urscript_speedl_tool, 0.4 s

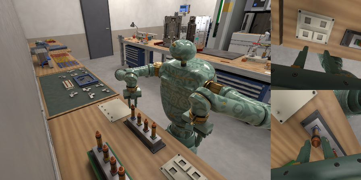R -31 546 779, 0 100 -1, 98 0 22, 29. L 233 491 437, 0 100 1, -58 -1 82, 40. Base. Camera 700, -1 48 88, 100 2 0

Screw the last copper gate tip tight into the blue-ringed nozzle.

speedl(in_tool([0.000, 0.001, -0.001, 0.00, 0.00, -0.01]), a=5) # right
rq_move(255) # right
speedl(in_tool([0.000, 0.000, 0.000, 0.00, 0.00, 0.00]), a=5) # left
rq_move(162) # left
set_base([0.000, 0.000, 0.000])
